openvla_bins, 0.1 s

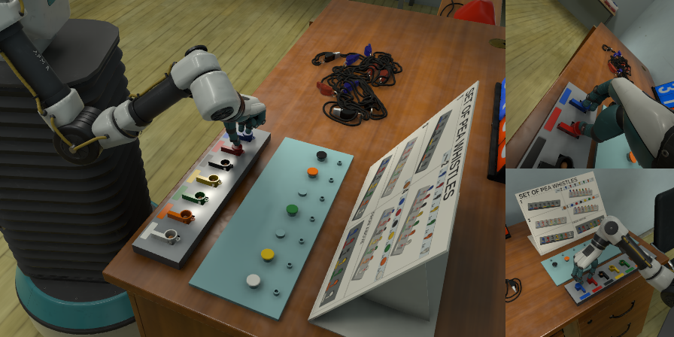R -27 -77 1058, 6 66 75, 41 -70 58, 27, tips 15 26 124, 24 68 126, 6 68 125, -10 40 66, -21 39 59. Camera 701, 0 -75 -66

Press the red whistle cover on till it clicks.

128 130 130 128 128 128 74 128 128 128 128 128 128 128 128 128 128 128 128 128 128 128
